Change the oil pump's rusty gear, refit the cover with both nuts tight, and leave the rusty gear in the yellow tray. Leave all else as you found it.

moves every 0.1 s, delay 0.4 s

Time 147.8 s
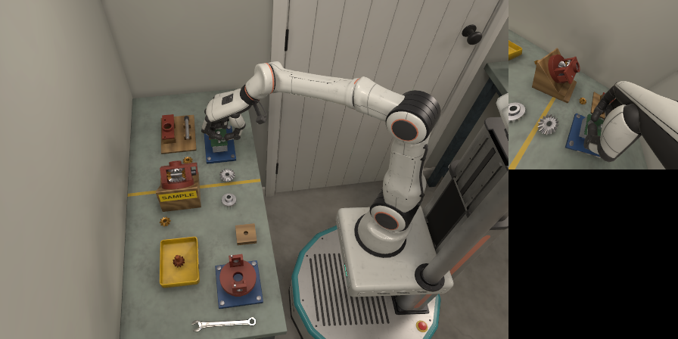C555 R465762467495600500400495498000t524551655i526578657m510564589r485561579l469559572e581679413

hold
hold
hold
R501499499
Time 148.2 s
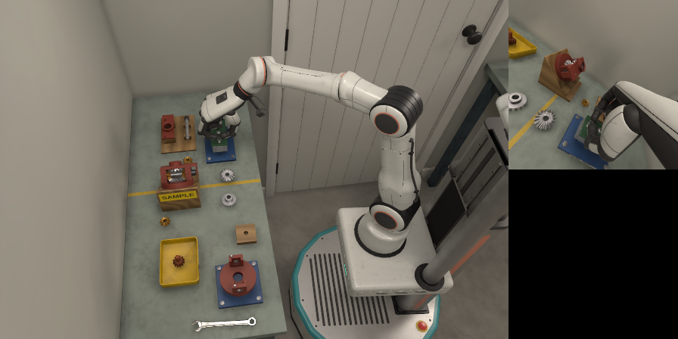C555 R463765468495600500401495487000t524551655i526578657m510564589r485561579l469559572e578680416

hold
R501499498
hold
R501499499
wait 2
R501501501
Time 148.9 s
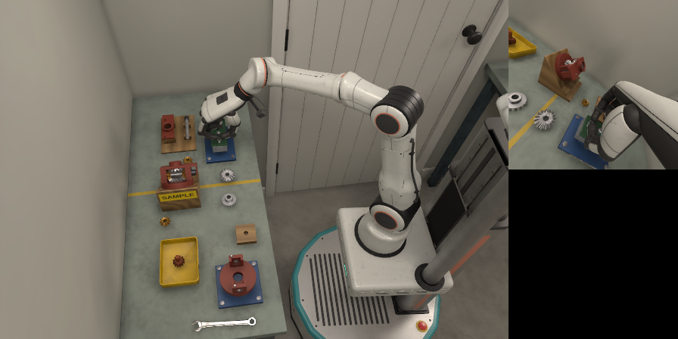C555 R463766468495600500401495487000t524551655i526578657m510564589r485561579l469559572e578680415

R501502502
R501502502
R500502500
R500502499
R501502499
hold
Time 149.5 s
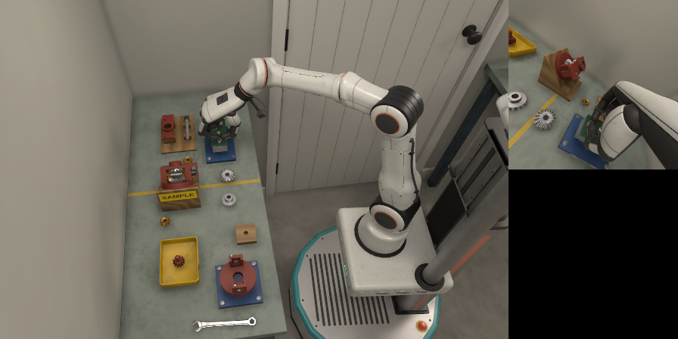C555 R463766469495600499401495488000t524551655i526578657m510564589r485561579l469559572e578680416

hold
hold
Rt500503499i501496499
Rt500499500i500499500
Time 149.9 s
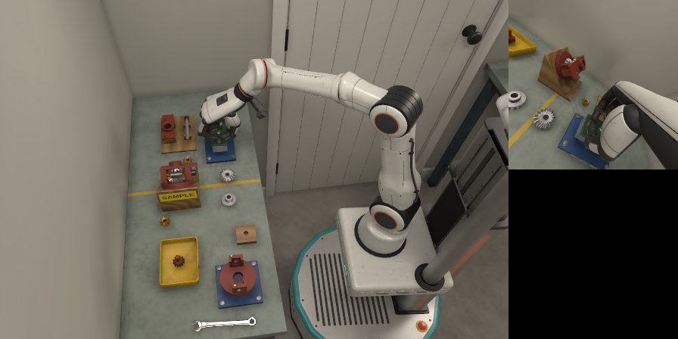C555 R463767469495600500401495488000t524552654i526579657m510564589r485561579l469559572e578680416

Ri500501500
Rt500498500i500502500
R501500500t500497500i500503500
Rt500497500i499503500
R501502499t500494500i499507499m500498506r500498505l501498504
R501505497t500496500m500497510l500498504
Rm500497511r501496506l501497508
Rm499500509r500498507
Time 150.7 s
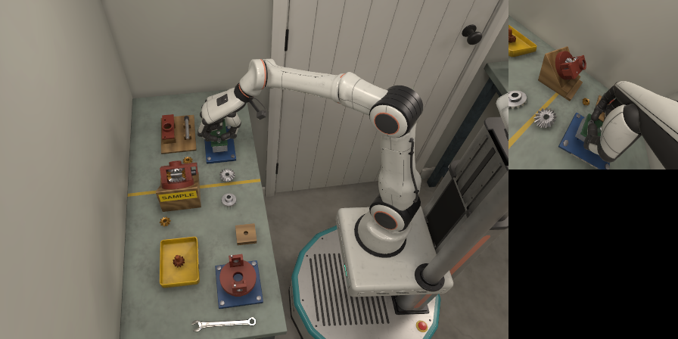C555 R463767469495600500401495487002t524549654i526582657m510564589r485561579l469559572e578680416

Rm499501506r500499506l501500504
Rr500501505l501500503
Rm500501502r500500503
Rr500500503l500500502
